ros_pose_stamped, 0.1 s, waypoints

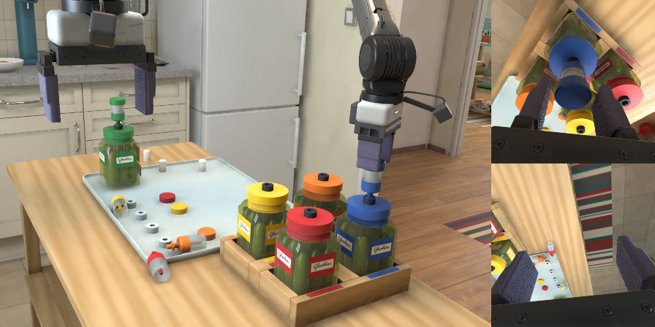R 518 10 1190, 0 0 -100, 0 -100 0, 94. L 460 498 1049, 0 0 -100, 50 -87 0, 51. Base. Camera 1127 -144 1330, -82 47 -32, 49 87 4
right_pose: {position: {x: 0.5176, y: 0.0097, z: 1.1903}, orientation: {x: 1.000, y: 0.000, z: 0.000, w: 0.000}}
right_gripper: {position: 0.0940}
left_pose: {position: {x: 0.4599, y: 0.4978, z: 1.0486}, orientation: {x: 0.966, y: 0.258, z: -0.001, w: 0.002}}
left_gripper: {position: 0.0514}
base: {forward: 0.0000, left: 0.0000, turn_left: 0.000}

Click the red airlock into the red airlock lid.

right_pose: {position: {x: 0.5178, y: 0.0094, z: 1.1907}, orientation: {x: 1.000, y: 0.000, z: 0.000, w: 0.000}}
left_pose: {position: {x: 0.4550, y: 0.4891, z: 1.0686}, orientation: {x: 0.966, y: 0.258, z: 0.001, w: -0.001}}
base: {forward: -0.0007, left: 0.0002, turn_left: 0.000}
